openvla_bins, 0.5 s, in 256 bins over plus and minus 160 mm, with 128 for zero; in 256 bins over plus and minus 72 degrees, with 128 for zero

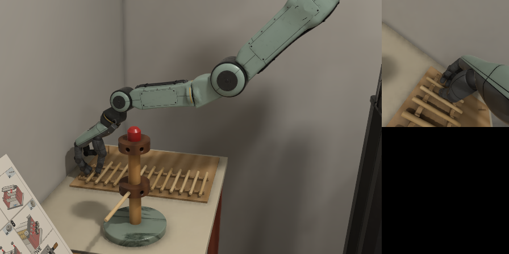R -318 135 1478, 4 93 36, -98 -2 17, 15, tips 19 39 149, 31 73 150, 8 73 150, -13 48 79. Camera 712, 3 -93 -36

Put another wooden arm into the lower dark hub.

128 133 130 127 128 128 33 128 128 128 128 128 128 128 128 128 128 128 128
